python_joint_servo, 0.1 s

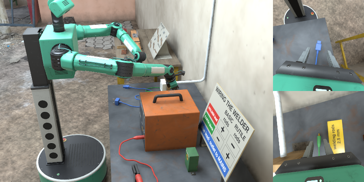R joints 88 24 -109 61 -96 48 -135, 831 -182 116, 43 10 -90, 0 -99 -11, 35. L joints 86 25 -107 90 -77 90 41, 521 125 101, -40 16 -90, 39 92 0, 58. Torso joints 683. Base. Camera 349 -1844 1089, 10 87 -49, 99 -12 -1
right.servo_j([1.531, 0.418, -1.904, 1.071, -1.672, 0.837, -2.358])
right.gripper.move(0.035)
left.servo_j([1.500, 0.441, -1.864, 1.576, -1.343, 1.576, 0.711])
left.gripper.move(0.058)
torso.move(0.683)
base.move(0.000, 0.000, 0.000)

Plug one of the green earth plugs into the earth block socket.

right.servo_j([1.531, 0.417, -1.902, 1.068, -1.668, 0.843, -2.338])
left.servo_j([1.502, 0.438, -1.864, 1.573, -1.343, 1.578, 0.709])
